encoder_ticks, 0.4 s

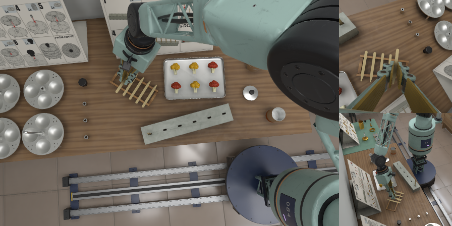R joints 48 50 91 37 38 50, 723 -583 920, 35 16 -92, 76 -63 18, 9. Torso joints 157. Base. Camera 578 -310 1807, -1 -13 -99, -99 10 0
2594,2616,3084,2469,2477,2619,9,157,0,0,2048

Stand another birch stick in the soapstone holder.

2528,2510,3291,2541,2190,2527,6,157,0,0,2048
